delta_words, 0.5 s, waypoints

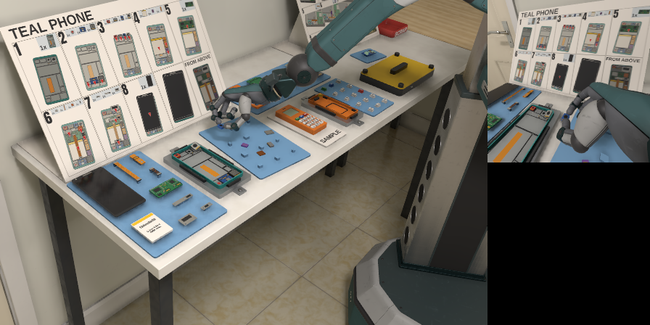R -12 648 1050, -43 75 -50, -75 1 66, 4, tips 18 33 107, 19 58 108, 6 44 65. Base. Camera 1507, 4 58 81, 100 -7 0

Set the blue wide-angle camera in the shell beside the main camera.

R left 71 down 20 near 42 ccw 3 tipleft 1 close 4t500502499i500496498m500500500 B500500500
